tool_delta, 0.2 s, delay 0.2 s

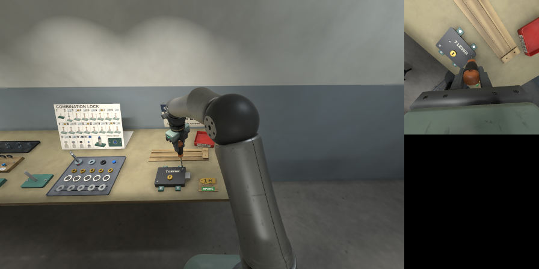R -111 534 525, -3 100 2, 60 0 80, 31. Camera 750, 0 65 76, 100 0 0

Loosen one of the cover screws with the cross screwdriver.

R499501509501500458492
